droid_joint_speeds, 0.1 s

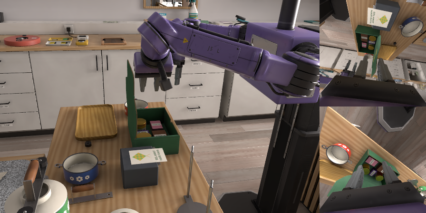R joints 92 43 96 111 -54 -106 52, 469 -94 206, 8 14 -99, -77 64 3, 54. L joints 102 47 93 63 -17 -112 -31, 605 257 320, 1 -59 -81, 100 2 -1, 30. Torso joints 747. Base. Camera 705 1001 603, -16 -89 -42, -99 16 3

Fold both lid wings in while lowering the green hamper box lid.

[-0.29, -0.30, 0.46, -1.04, 0.10, -0.41, -1.47, 0.46, -0.32, -0.01, -0.01, -0.03, -0.30, 0.44, -0.34, 0.68, 0.062, 0.000, 0.000, 0.00]
